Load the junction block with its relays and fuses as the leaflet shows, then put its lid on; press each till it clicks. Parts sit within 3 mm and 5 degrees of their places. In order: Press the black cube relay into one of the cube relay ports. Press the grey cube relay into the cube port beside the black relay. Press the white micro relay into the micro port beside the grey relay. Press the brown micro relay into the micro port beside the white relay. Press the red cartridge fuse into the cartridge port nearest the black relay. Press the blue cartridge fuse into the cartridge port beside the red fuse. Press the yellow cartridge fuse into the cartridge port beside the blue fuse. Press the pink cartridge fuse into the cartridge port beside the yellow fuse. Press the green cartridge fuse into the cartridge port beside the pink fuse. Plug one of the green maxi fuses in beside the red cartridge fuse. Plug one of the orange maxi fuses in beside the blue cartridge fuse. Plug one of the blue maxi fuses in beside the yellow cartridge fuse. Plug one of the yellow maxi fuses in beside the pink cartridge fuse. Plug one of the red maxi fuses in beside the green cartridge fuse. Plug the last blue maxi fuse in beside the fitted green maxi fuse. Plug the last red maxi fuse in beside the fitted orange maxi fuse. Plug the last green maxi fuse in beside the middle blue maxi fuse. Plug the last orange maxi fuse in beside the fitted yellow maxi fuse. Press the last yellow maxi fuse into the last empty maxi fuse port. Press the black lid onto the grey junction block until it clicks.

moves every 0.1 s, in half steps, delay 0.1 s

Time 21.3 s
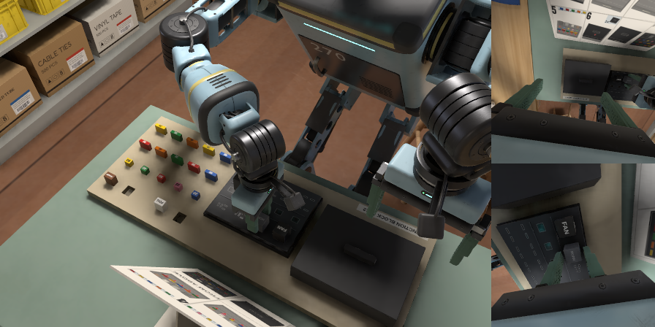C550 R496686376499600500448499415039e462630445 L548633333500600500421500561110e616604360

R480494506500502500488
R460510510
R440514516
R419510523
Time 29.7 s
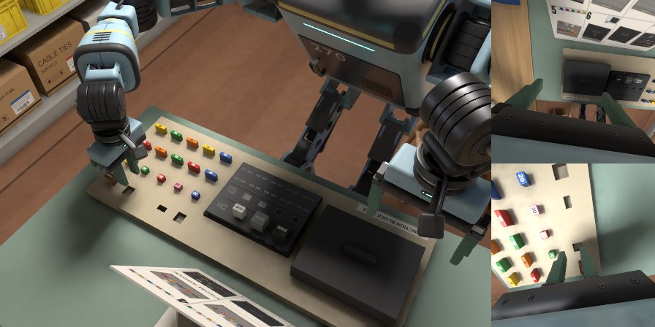C550 R422687407499600500447500415026e430631483 L548633333500600500421500561110e616604360

R449502518
R469504510
R487508505
R496512502
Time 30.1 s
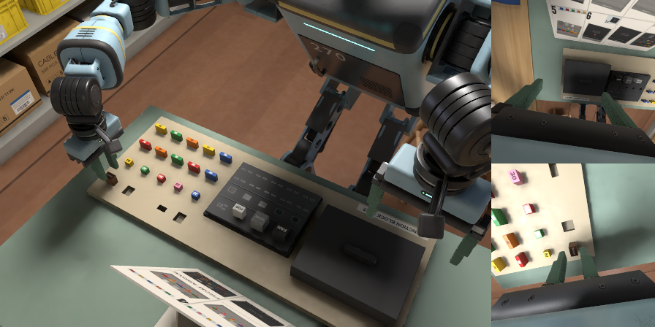C550 R414688409499600501447500415026e430632485 L548633333500600500421500561110e616604360

hold
hold
hold
R502516499
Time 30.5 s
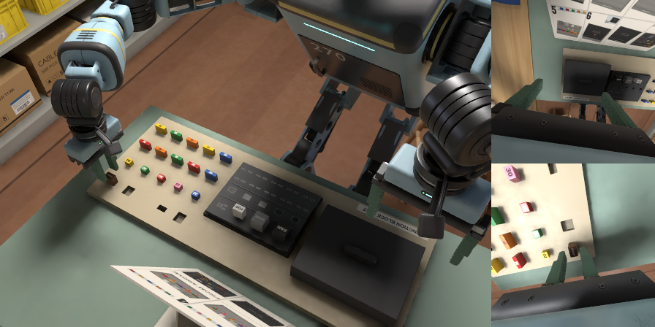C550 R414689410499600501447500415026e430632485 L548633333500600500421500561110e616604360

R502532499500498500494
R500530500
R499516498500500500500
hold
